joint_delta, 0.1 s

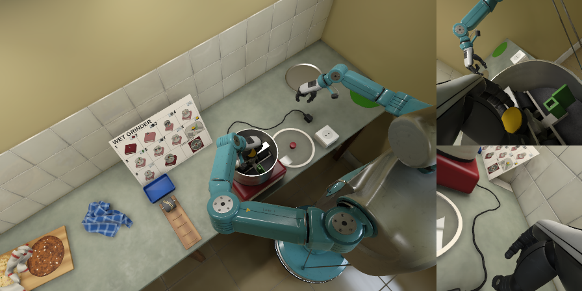R joints 38 29 -32 70 60 -59 -35, 550 -233 137, 0 0 -100, 71 70 0, 20, tips 15 23 124, 15 71 126, 6 43 75. L joints 82 48 -100 91 116 -49 -61, 448 182 222, 0 1 -100, -3 100 1, 48, tips 15 -15 125, 21 -78 125, 4 -78 125. Torso joints 453. Base. Camera 89 522 1289, 40 -21 -89, -57 -82 -7

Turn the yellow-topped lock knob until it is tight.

R500499500497500501498501t500500500i500500500m500500500 L557537404600359661805501t500500500i500500500m500499500 T501 B500500500
